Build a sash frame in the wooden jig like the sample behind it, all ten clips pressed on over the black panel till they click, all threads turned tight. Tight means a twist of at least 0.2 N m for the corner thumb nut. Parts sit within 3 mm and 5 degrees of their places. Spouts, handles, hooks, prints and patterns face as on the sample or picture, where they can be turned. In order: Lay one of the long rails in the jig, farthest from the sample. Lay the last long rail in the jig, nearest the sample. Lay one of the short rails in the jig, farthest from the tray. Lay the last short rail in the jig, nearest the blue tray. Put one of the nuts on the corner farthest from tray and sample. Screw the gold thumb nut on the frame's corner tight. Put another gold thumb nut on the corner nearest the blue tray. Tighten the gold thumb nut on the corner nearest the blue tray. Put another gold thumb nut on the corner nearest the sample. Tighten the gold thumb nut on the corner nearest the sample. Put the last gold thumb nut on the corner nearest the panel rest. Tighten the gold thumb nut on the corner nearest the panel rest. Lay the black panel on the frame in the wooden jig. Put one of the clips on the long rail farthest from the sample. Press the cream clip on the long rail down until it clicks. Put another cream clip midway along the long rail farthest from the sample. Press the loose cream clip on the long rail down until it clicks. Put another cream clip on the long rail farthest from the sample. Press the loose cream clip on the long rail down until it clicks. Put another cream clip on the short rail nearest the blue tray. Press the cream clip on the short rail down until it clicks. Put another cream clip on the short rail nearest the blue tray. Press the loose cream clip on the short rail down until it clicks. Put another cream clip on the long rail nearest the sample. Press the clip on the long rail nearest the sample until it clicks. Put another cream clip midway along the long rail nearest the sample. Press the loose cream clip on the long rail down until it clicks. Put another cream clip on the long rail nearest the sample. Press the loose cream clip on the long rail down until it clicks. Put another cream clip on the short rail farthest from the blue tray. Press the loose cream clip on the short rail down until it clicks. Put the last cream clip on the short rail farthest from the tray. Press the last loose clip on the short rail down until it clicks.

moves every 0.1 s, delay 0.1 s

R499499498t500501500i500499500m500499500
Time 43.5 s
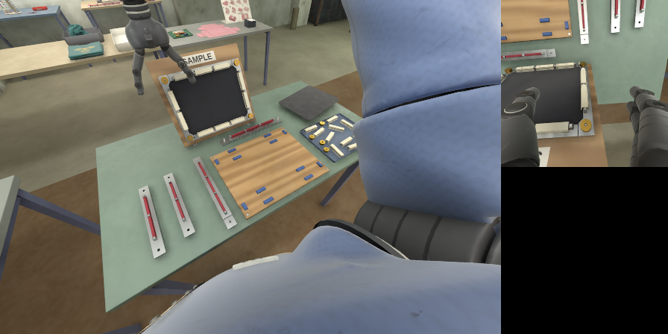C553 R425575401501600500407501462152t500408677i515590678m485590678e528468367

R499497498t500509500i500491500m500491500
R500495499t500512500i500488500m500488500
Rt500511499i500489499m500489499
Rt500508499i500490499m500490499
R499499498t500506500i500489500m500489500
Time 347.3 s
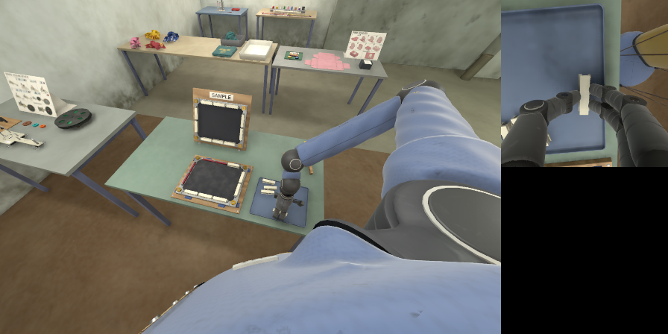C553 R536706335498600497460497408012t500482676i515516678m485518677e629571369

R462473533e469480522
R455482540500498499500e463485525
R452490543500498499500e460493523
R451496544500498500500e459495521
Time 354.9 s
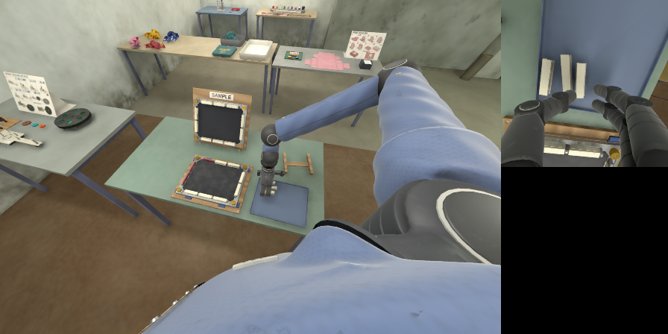C553 R522704363499600493489493401028t500474677i515524678m485525678e618564376

R527504487496500500500
R524504489496500500500
R520505491496500500500
R512506494
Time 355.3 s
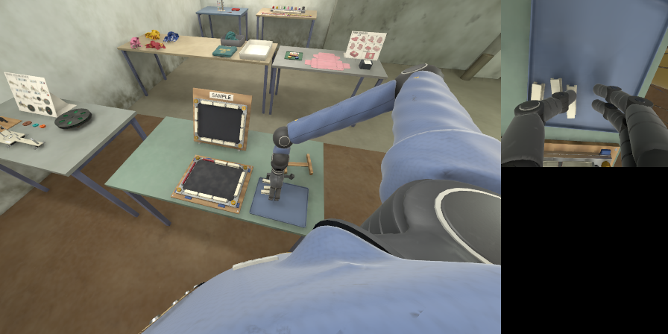C553 R533706358498599487489487401028t500474677i515524678m485525678e628565370

R503507496
R497504498
R493500499
R490498500
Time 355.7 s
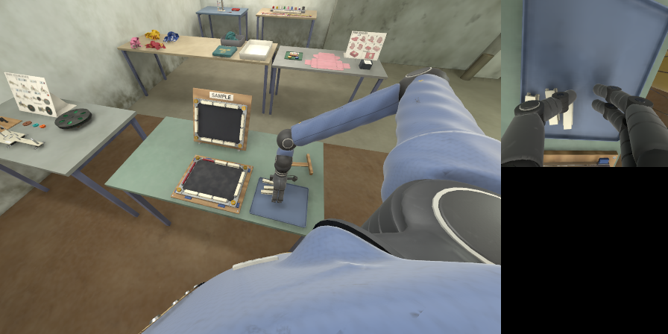C553 R534709357498599486489486402028t500474677i515524678m485525678e627566371

R488499500
R488499500e489499507
R489498500
R491496500
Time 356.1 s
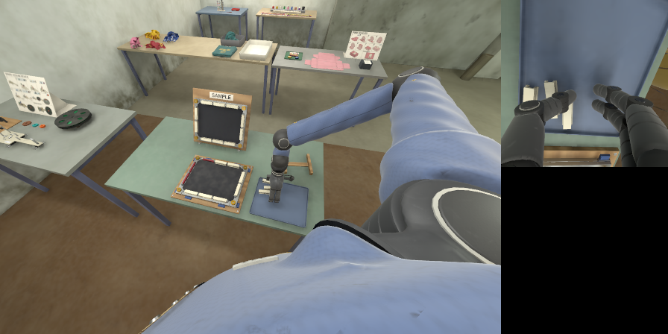C553 R530708358498599486489486402028t500474677i515524678m485525678e622566374

R493495500
R491493503502500500500
R487491507503500500500
R481492511505500499500
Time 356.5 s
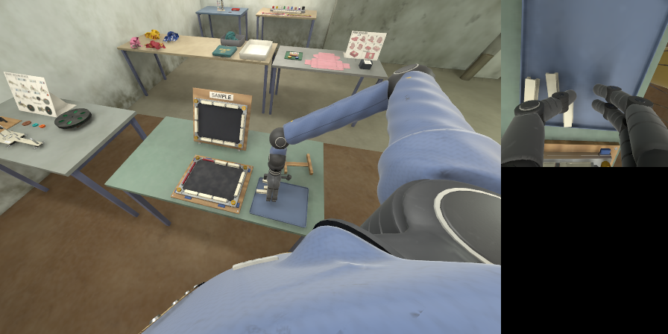C553 R526707359498599488489487401028t500474677i515524678m485525678e619565376

R477495514506500499500
R478497513505500499500
R482497510504500500500
R490497506503500500500
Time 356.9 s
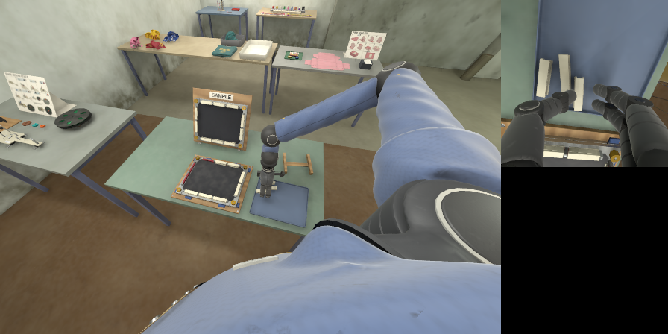C553 R518705365500600494489494401028t500474677i515524678m485525678e611565380

R496498501
hold
hold
R498503499
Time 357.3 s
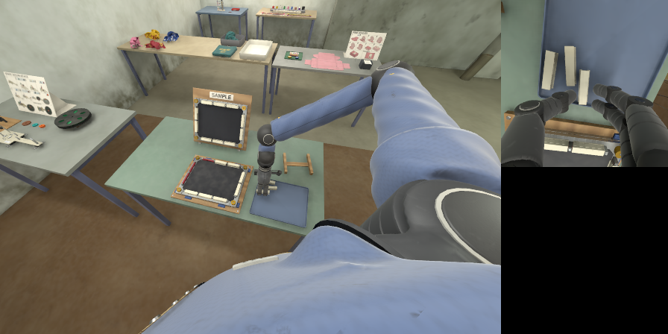C553 R516705366499600496489496401028t500474677i515524678m485525678e610565381

R497507499501501500500
R497511499e497505501
R497513499
R498511499
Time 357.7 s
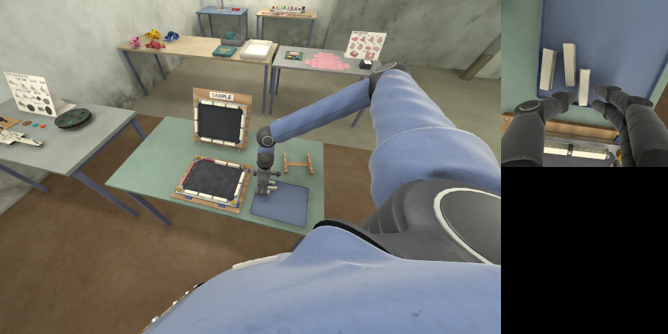C553 R515709367499600497488497401028t500474677i515524678m485525678e608568382

R499507499t500505500i500496500m500495500
R500502499t500506500i500495500m500494500
R500500499t500506500i500495500m500494500
R499500498t500506500i500495500m500494500
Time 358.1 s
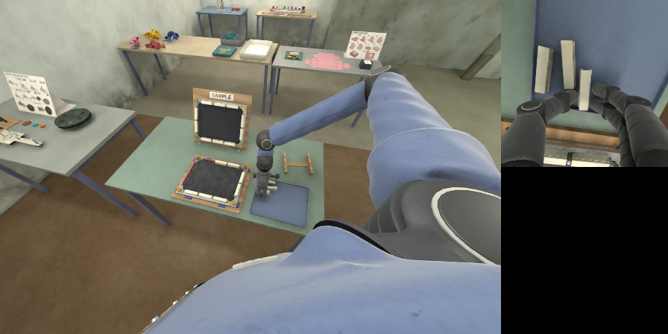C553 R515712367499600497489497401019t500479677i515521678m485520678e607569381

Rt500506500i500495500m500494500
Rt500501499i500499500m500499499
Rt500505498i500497499m500496498
Rt500510496i500494498m500493497
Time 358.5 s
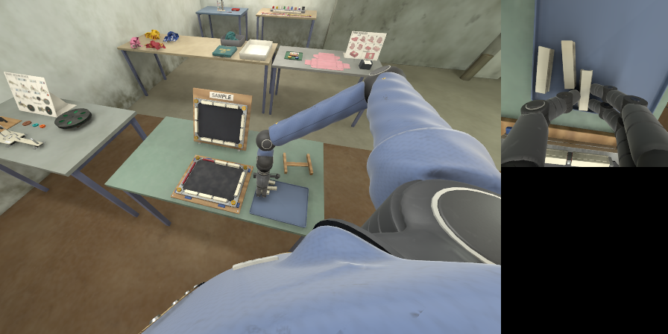C553 R515712367499600497489497401014t500481677i515518678m485517678e607569382

Rt500513495i500491497m500490497
hold
R500495498m500490496
R499488499
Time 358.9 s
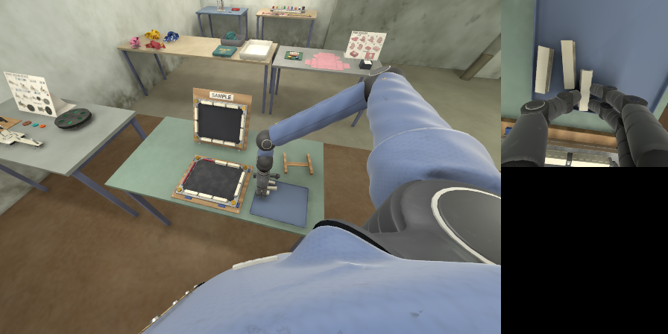C553 R515712366499600497489497401012t500483676i515518678m485517678e607569381

R492478503i500491496
R483471509
R470469517500501500500e478482511
R459472524500502500500
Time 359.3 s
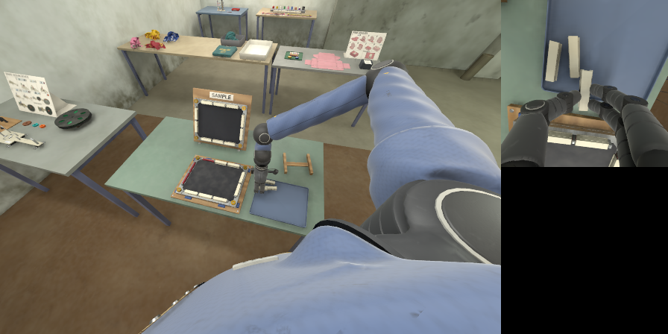C553 R508701371499600497488497401012t500483677i515517678m485517678e603563384

R451480530500502500500
R446489532500502500500
R445495533500502500500e450500514
R445497533500502500500e449501512
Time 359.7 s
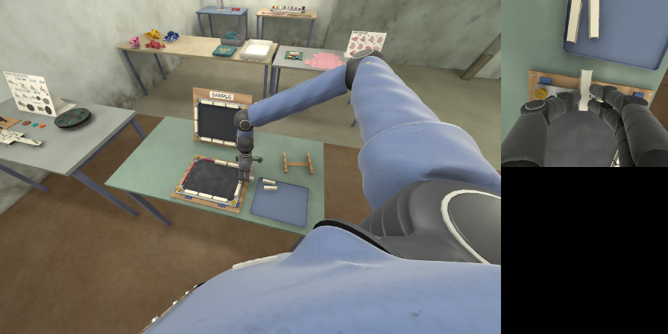C553 R487696385499600496485496401012t500483677i515517677m485517678e584560391

R445498534501502500500e449500510
R445499533501503500500
R445498533
R445498533501502501500
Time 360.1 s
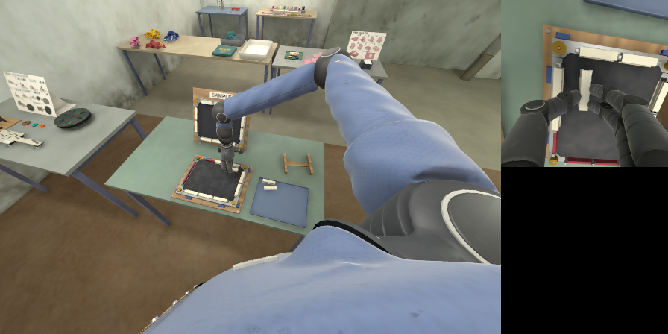C553 R464696400499600496482496402012t500483677i515517677m485517678e561561395

R445499533501502501500e446505501
R446500533501502501500e444505499
R448502532501502500500
R454506528501502500500
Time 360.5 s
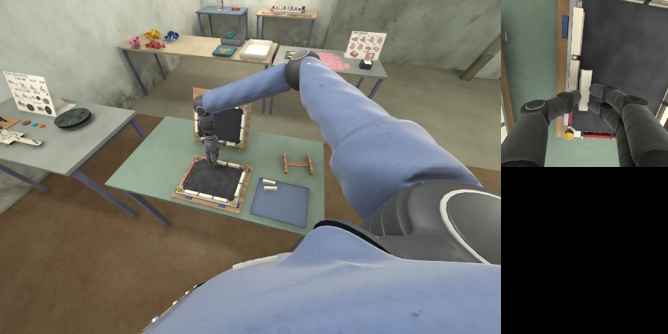C553 R441697415499600495479495402012t500483677i515517677m485517678e538563394

R465505521502502501500
R478503514
R490501506
R498500501501500500500
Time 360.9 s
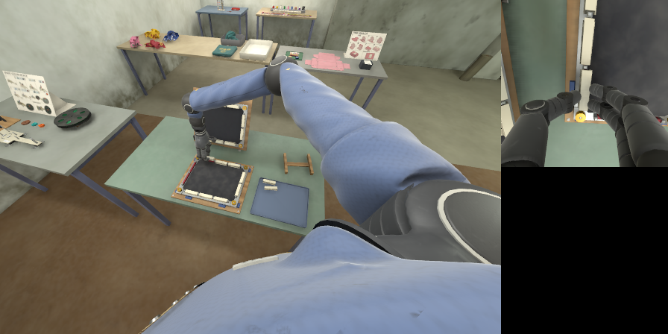C553 R431699422498600496477496403012t500483677i515517677m485517678e527566393

hold
hold
R498502498
R498506498500500499500
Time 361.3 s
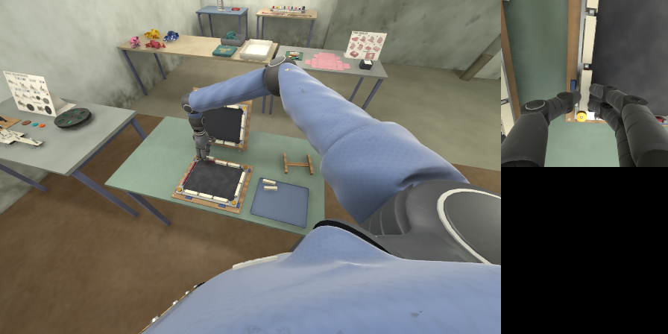C553 R430699422498600497477496403012t500483677i515517677m485517678e526567393

R499511499
R499514499
R500512499
R500507499500500500500t500509497i500494498m500493498
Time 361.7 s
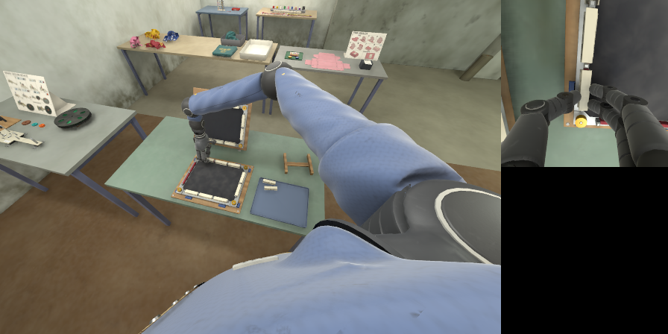C553 R430705422499600496477496403012t500483677i515517677m485517678e524570392

Rt500503499i500498500m500498500
Rt500499500i500501500m500501500
R499500498t500498500i500502500m500502500
R499498498t500497500i500503500m500503500
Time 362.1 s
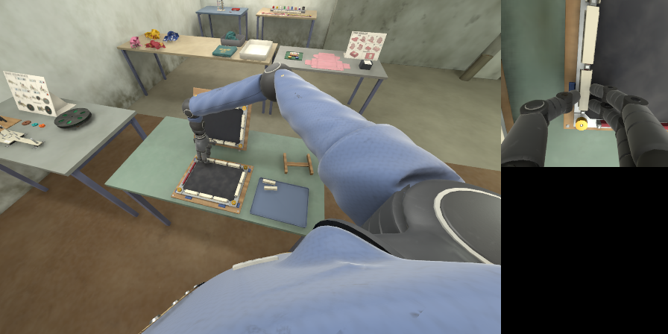C553 R430705422499600496477496403015t500481677i515519678m485518678e523571392

R500492497t500497500i500504500m500503500
R500486495501501500500i500502500
R501486488502502500500t500498500m500502500e504492502
R502492482503502499500
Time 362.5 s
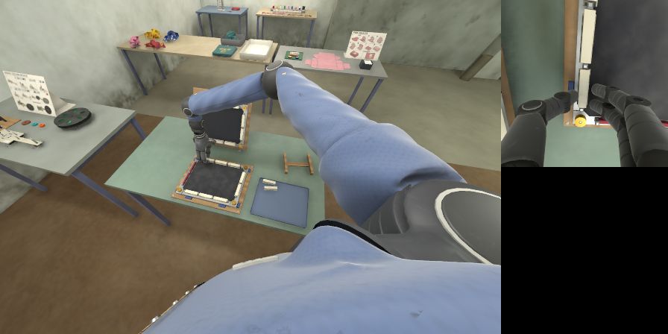C553 R430702420499600498476497403021t500477677i515521678m485521678e525568392

R502502484503501499500
R501511489
R500515495
R500518496
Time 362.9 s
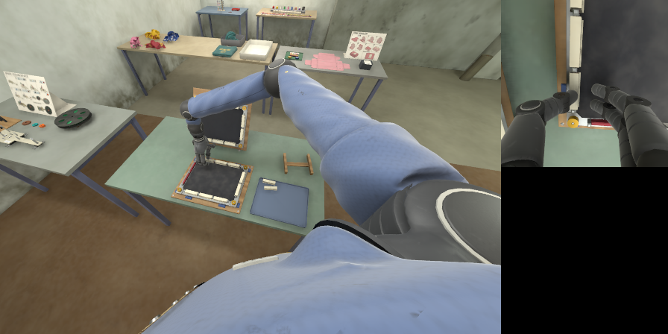C553 R431703417500600502475502403023t500477676i515521678m485522678e526568393

R500518496
hold
hold
hold
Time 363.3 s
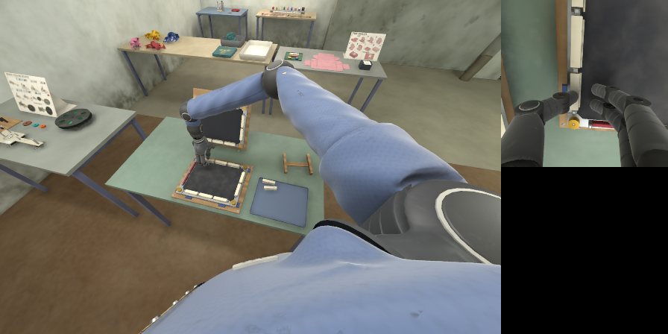C553 R430703418501600504475504403021t500478675i515521678m485522678e524569394

R500511495496500501500t500498503
R500505494t500498504
R502494494t500498504
R506485493t500498502i500501501m500499500
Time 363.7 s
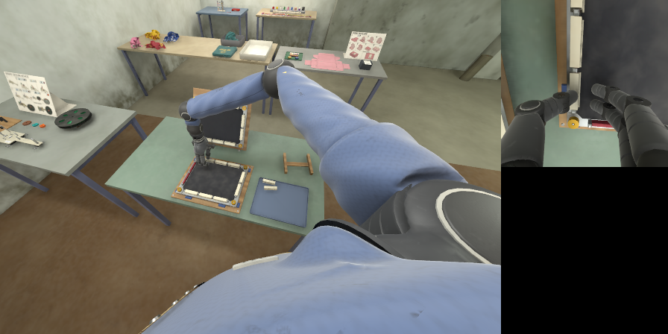C553 R431702416501600502475502403023t500476678i515521678m485522678e526568393

R519480489497499501500t500501500i500500501
R533482484498498501500t500501498e538487506
R546490478499497501500t500501499i500499500
R554496475499497500500t500501499
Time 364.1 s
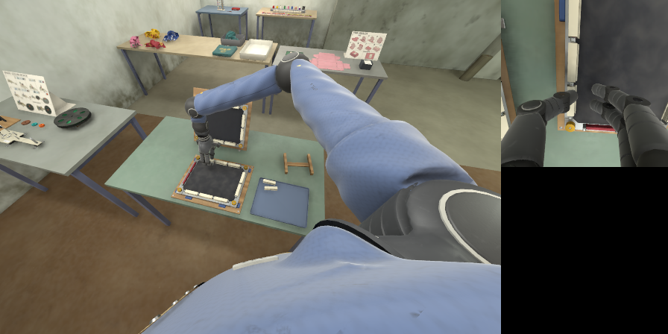C553 R444697410499600501477500403022t500477677i515522679m485521678e542563395

R558500473499497500500
R558500474499497500500
R559500473498496499500e554495497
R559500473498496499500
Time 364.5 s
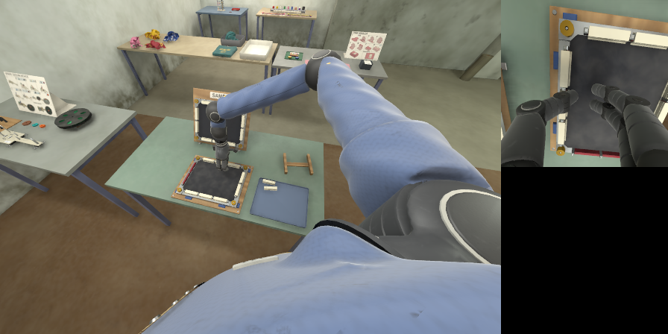C553 R468697399499600500482500402022t500477677i515522678m485521678e566561394

R558500473499496499500
R558499473499496500500
R558499473499497500500e556497486
R558500474499497499500e554498484
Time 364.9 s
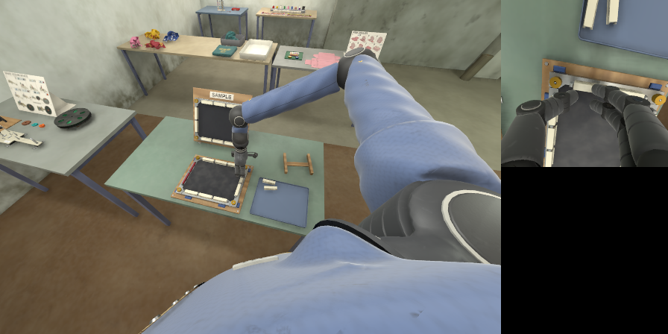C553 R493696387499600499487499401022t500477677i515522678m485521678e590560389

R557502474499497499500e554500481
R557504474499496499500e555502478
R554509475499496499500e550502478
R549514477499497500500e546505477
